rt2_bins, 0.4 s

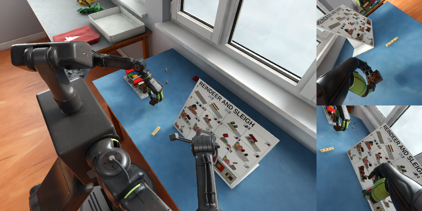R 381 -243 145, 1 -1 -100, 82 57 0, 22, tips 15 21 124, 15 72 125, 6 43 74, -10 40 66, -21 39 60. L 433 172 50, 0 0 -100, -35 94 0, 26, tips 14 -24 124, 23 -65 125, 6 -66 125, -10 -40 62, -21 -40 56. Base. Camera 32 -482 875, 36 55 -75, 82 -57 -2

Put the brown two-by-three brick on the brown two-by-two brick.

0 128 128 128 128 128 128 197 128 128 128 128 128 128 128 128 128 128 128 128 128 128 128 128 128 131 128 128 128 225 128 128 128 128 129 128 128 128 127 128 127 125 127 127 125 128 128 128
